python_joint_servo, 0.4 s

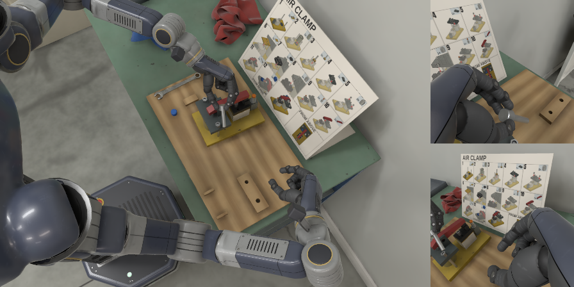R joints 29 42 11 76 59 -115 -10, 494 -275 258, -24 73 -64, 95 32 0, 11, tips 16 29 124, 15 66 125, 6 44 74, -10 40 66, -21 39 60. L joints 44 66 -96 94 86 -32 27, 487 -15 196, -23 -61 -76, -90 43 -8, 11, tips 15 -33 124, 24 -58 125, 6 -60 125, -10 -42 56, -22 -42 51. Torso joints 696. Base. Camera 267 -411 1049, 16 33 -93, 88 -48 -2
right.servo_j([0.511, 0.724, 0.193, 1.321, 1.024, -2.012, -0.172])
right.gripper.move(0.011)
right.move_thumb(0.016, 0.029, 0.124)
right.move_index(0.015, 0.066, 0.125)
right.move_middle(0.006, 0.044, 0.074)
right.move_ring(-0.010, 0.040, 0.066)
right.move_little(-0.021, 0.039, 0.060)
left.servo_j([0.773, 1.158, -1.674, 1.639, 1.500, -0.566, 0.471])
left.gripper.move(0.011)
left.move_thumb(0.015, -0.033, 0.124)
left.move_index(0.024, -0.058, 0.125)
left.move_middle(0.006, -0.060, 0.125)
left.move_ring(-0.010, -0.042, 0.056)
left.move_little(-0.022, -0.042, 0.051)
torso.move(0.696)
base.move(0.000, 0.000, 0.000)

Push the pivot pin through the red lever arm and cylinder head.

right.move_thumb(0.015, 0.029, 0.124)
right.move_little(-0.021, 0.039, 0.059)
left.servo_j([1.076, 0.945, -1.624, 1.570, 1.850, -0.686, 0.200])
left.gripper.move(0.000)
left.move_thumb(0.017, -0.052, 0.117)
left.move_index(0.021, -0.048, 0.122)
left.move_middle(0.006, -0.051, 0.121)
left.move_ring(-0.011, -0.042, 0.056)
left.move_little(-0.021, -0.042, 0.051)
